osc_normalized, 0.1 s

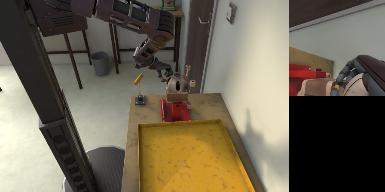R 453 -54 172, 21 -50 -84, 92 39 0, 7, tips 14 27 91, 15 55 91, 5 36 63, -8 33 56, -18 32 50. Base. Camera 53 -822 767, 26 74 -62, 93 -36 -4

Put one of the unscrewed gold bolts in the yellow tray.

[0.000, 0.000, 0.000, 0.000, 0.000, 0.000, 0.94, 0.006, 0.012, -0.006, 0.006, -0.007, -0.006, 0.000, 0.000, -0.006, 0.005, 0.000, -0.008, 0.000, -0.006, -0.006, 0.000, 0.000, 0.000]
